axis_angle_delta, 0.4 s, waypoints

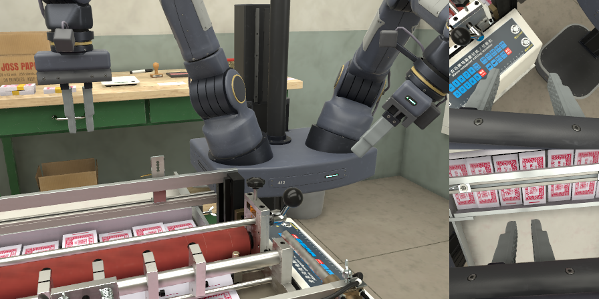R 304 -520 248, 0 0 -100, 0 -100 0, 17. L 480 -83 222, -43 -43 -80, -69 73 -2, 58. Camera 1033 -507 427, -90 30 -31, 32 95 -1

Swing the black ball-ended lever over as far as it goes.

right position: 8.5 3.3 -2.0; rotation: 0.74 -0.67 -0.05 0.1; gripper: 0.0
left position: 2.2 -5.3 -4.3; rotation: -0.28 0.61 0.74 39.2
